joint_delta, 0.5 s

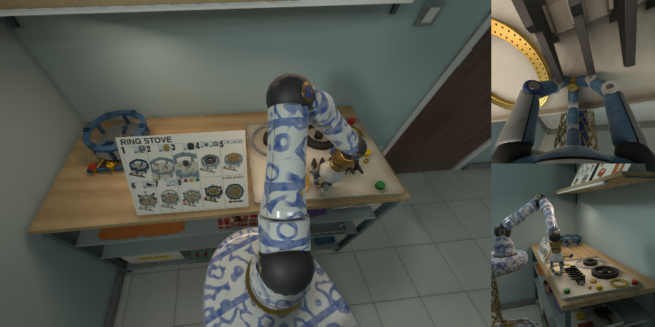R joints 23 50 -51 116 66 50 44, 272 -360 822, 12 5 -99, -93 -33 -13, 14, tips 0 -15 146, 12 7 146, -14 8 146. Torso joints 528. Base. Camera 7 117 1545, 55 -28 -79, -46 -89 0

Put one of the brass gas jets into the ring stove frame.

R501503502500503499498486t500505497i494497497m509495496 T514
